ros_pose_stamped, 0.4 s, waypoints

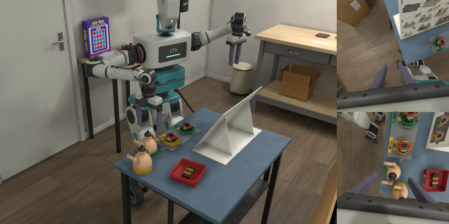R 457 -382 153, 0 0 -100, 96 26 0, 112. L 360 290 315, 0 0 -100, 6 -100 0, 42. Base. Camera 1621 -1161 979, -70 54 -47, 60 80 2
right_pose: {position: {x: 0.4575, y: -0.3816, z: 0.1528}, orientation: {x: -0.606, y: -0.795, z: -0.003, w: 0.001}}
right_gripper: {position: 0.1118}
left_pose: {position: {x: 0.3598, y: 0.2897, z: 0.3146}, orientation: {x: 1.000, y: 0.028, z: 0.000, w: 0.002}}
left_gripper: {position: 0.0417}
base: {forward: 0.0000, left: 0.0000, turn_left: 0.000}

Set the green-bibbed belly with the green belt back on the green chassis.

right_pose: {position: {x: 0.4586, y: -0.3902, z: 0.1543}, orientation: {x: -0.606, y: -0.796, z: -0.001, w: 0.000}}
left_pose: {position: {x: 0.3598, y: 0.2899, z: 0.3141}, orientation: {x: 1.000, y: 0.028, z: -0.001, w: 0.002}}
